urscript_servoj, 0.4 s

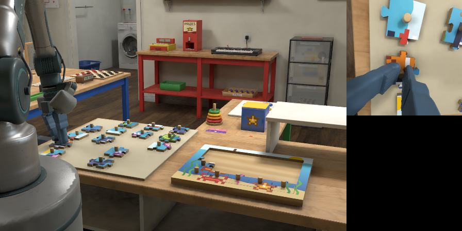R joints -36 43 105 -11 38 -133, 470 281 28, 0 -15 -99, -4 -99 15, 10. Torso joints 175. Base. Camera -434 -660 461, 83 49 -27, 50 -86 0
servoj([-0.6261, 0.7496, 1.8278, -0.1970, 0.6573, -2.3141])
rq_move(228)
set_torso([0.175])
set_base([0.000, 0.000, 0.0000])

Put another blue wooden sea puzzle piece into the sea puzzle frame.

servoj([-0.6257, 0.7368, 1.8331, -0.1941, 0.6637, -2.3176])
rq_move(255)
set_base([0.000, 0.000, -0.0001])
